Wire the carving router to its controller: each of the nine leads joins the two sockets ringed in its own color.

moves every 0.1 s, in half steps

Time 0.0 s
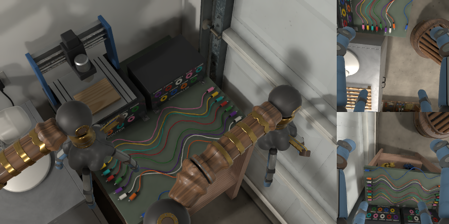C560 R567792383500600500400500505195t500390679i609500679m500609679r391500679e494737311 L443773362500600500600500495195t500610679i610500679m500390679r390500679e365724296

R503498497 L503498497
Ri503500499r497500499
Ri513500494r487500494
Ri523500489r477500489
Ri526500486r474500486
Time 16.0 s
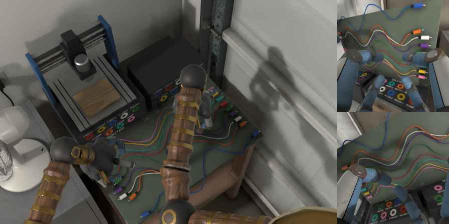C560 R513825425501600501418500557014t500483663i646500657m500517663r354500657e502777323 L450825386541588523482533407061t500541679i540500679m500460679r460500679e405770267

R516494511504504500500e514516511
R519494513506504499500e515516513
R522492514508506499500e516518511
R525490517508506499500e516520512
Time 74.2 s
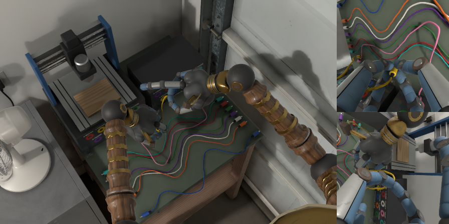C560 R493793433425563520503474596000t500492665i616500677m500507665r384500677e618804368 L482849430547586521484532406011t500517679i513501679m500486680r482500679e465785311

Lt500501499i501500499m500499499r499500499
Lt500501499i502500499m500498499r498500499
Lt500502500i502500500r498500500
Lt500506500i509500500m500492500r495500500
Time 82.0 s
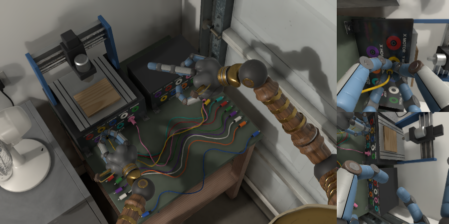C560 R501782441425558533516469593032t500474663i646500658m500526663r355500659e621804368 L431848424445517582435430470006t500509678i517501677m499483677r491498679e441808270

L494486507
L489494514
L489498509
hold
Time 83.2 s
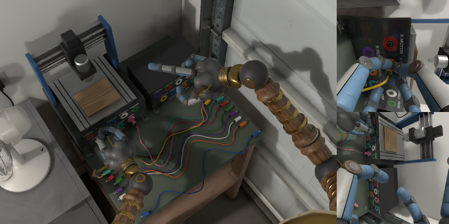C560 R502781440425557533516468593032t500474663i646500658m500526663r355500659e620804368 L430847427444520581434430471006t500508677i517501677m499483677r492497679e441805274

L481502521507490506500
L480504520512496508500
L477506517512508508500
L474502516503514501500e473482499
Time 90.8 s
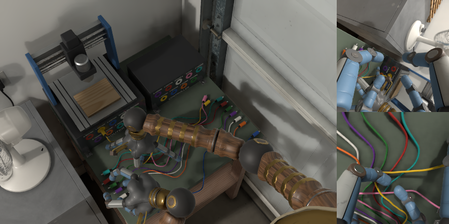C560 R465872415501600500520500598015t500483661i641500662m500517661r356500659e561791376 L451821361427559534436458436062t500541679i540500679m500459678r459500679e465826252

R502506499t500499501i505500495m500501501r498500498
R501514497t500501500i504500496m500498500r501500501
R501514497t500499502i506500494m500502503r498500498
Rt500501500i505500496m500499500r498500498
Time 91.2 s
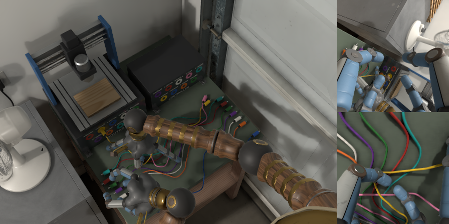C560 R465874415501600499520501598013t500483661i640500663m500516662r357500660e561792375 L451821361427559534436458436062t500541679i540500679m500459678r459500679e465826252

Rt500504498i502500499m500494496r501500501
Ri496500503r506500505
Rt500505497i492500506m500492495r508500507
Rt500504498i492500506m500494497r510500508
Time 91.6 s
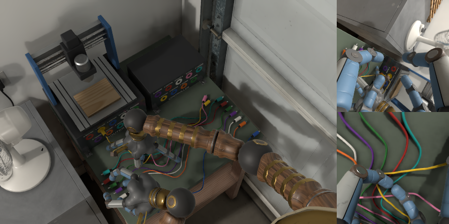C560 R465874415501600499520500598000t500488659i640500663m500508657r359500662e560792375 L451821361427559534436458436062t500541679i540500679m500459678r459500679e465826252

Rt500503499i492500506r511500508
Rt500503500i492500506m500497499
Ri492500506m500497499r509500507
Rt500503499m500496499r508500506
Ri492500506
Rt500504499m500495498r509500507
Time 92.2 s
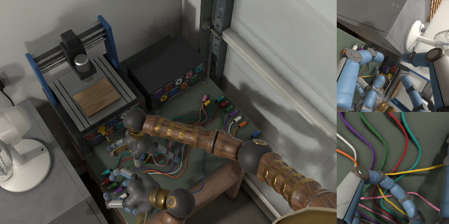C560 R465873415501600500520500598000t500490659i637500665m500506658r362500664e560792375 L451821361427559534436458436062t500541679i540500679m500459678r459500679e465826252

Rt500504498i492500506
Rt500504498i492500506m500495497
Rt500505497m500494496
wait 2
Rt500503498i494500504m500495497r506500504
R502504499t500497499i498500501m500503500r499500500
Rt500491501i504500497m500511503r497500498
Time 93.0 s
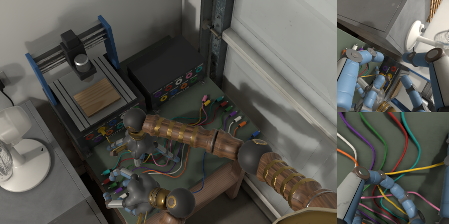C560 R465873415501600499520500598000t500489660i637500665m500507659r363500665e560791375 L451821361427559534436458436062t500541679i540500679m500459678r459500679e465826252

R501500497t500496502i503500498m500508504r495500496
R503478497t500496503i504501496m500507504r494500495
R503454497i508501492r492500492e508486514
R502440499i510500491r494500494
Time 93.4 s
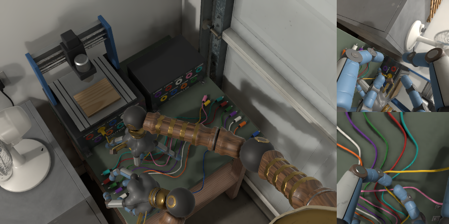C560 R465867415501600500520500598012t500484663i643500660m500516663r357500660e562791376 L451821361427559534436458436062t500541679i540500679m500459678r459500679e465826252

R499436498t500499500i510500491
R499436498m500501500r497500497
R499438498r497500497
R499462498r497500497
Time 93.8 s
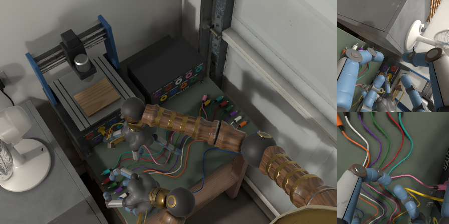C560 R466856415502600499520500598014t500483663i642500661m500517663r359500662e563788379 L451821361427559534436458436062t500541679i540500679m500459678r459500679e465826252

R497480497r497500497
Rr497500497
R497490499i510499490r497500497
R498490501501496508500i511499490r494500494 L499498498501498497500
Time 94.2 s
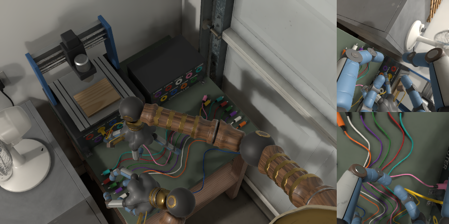C560 R466855415504600499520501598014t500483663i641500661m500517663r361500664e562787380 L451821361427559534436458436062t500541679i540500679m500459678r459500679e465826252

R506492499501478508500 L493496503512490484500
R515492500501460508500i513499488e526496515 L487492510524482470500
R519492498501450506500 L485490511528478464500
R522494501502450504500 L485492511526480465500
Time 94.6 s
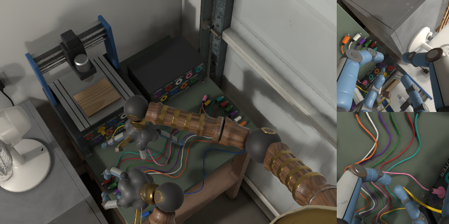C560 R469854416502600500491500600014t500483663i653500651m500517663r360500663e566786382 L448820364437569535439484422062t500541679i540500679m500459678r459500679e466826254

R522498499501450502500i500499500 L489496505514488478500
R522500501499450503500i495500505 L497498499505496491500
R522498501498452501500i493501507
R524498500500452500500e519488513
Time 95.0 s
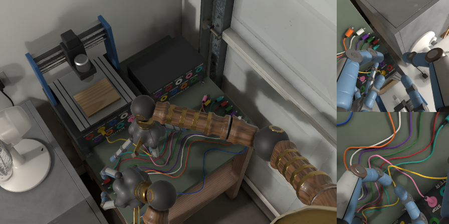C560 R474854416501600500454500589014t500483663i646500658m500517663r360500663e572786384 L447820365441572536441492420062t500541679i540500679m500459678r459500679e466826254

R522498501500452500500i499501500
R521498502500456500500i502500498
R513498501500472500500
Ri503500497 L499498498
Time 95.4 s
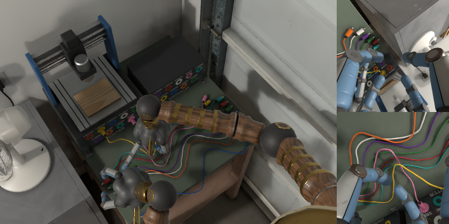C560 R477854417500600500432500573014t500483663i644500660m500517663r360500663e577784386 L447820365441572536441492420062t500541679i540500679m500459678r459500679e466826254

R501498497i504500497
hold
Ri502500498
hold
hold
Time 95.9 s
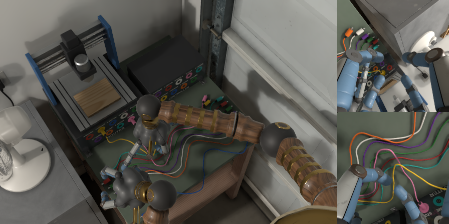C560 R477854417500600500433500574014t500483663i646500657m500517663r360500663e577784386 L447820365441572536441492420062t500541679i540500679m500459678r459500679e466826254

R504498498
hold
R501498497
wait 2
R489498496500520500500 L495498493506488484500
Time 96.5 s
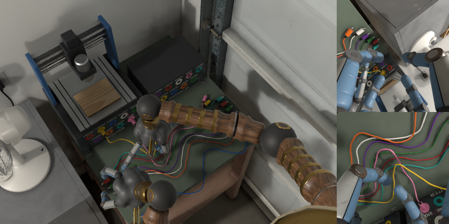C560 R478854417500600500433500574014t500483663i646500658m500517663r360500663e577784386 L447820365441572536441492420062t500541679i540500679m500459678r459500679e466826254

R479498496500542500500 L489496490511474467500
R473498494500548500500e466500491 L486496489515470459500
R475498493500548500500e466498493 L487496490514472461500
R476498495500548500500e467500490 L492496492507482475500
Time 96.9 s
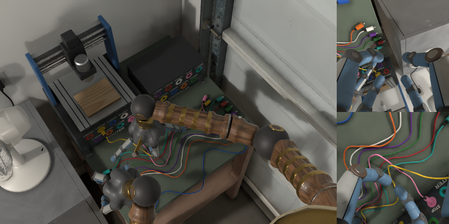C560 R472854416501600499461501592014t500483663i646500658m500517663r360500663e572785384 L445820363455583533460514410062t500541679i540500679m500459678r459500679e465824257

R476498495502548499500e467502489
R475498493503546501500e467502489
R476498495501546502500e469500490
R476498495500548500500
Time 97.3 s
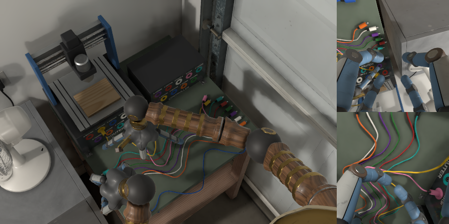C560 R467854416501600499497501600014t500483663i646500658m500517663r360500663e565786382 L445820363457584532463516409062t500541679i540500679m500459678r459500679e465824258

R478498494500544500500
R487498495501526502500
hold
hold
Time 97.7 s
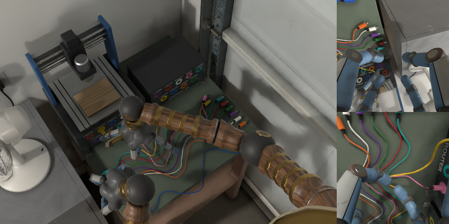C560 R464854415500600499519501598014t500483663i646500658m500517663r360500663e562786380 L445820363457584532463515409062t500541679i540500679m500459678r459500679e465824258

R502498499502500499500
hold
hold
hold
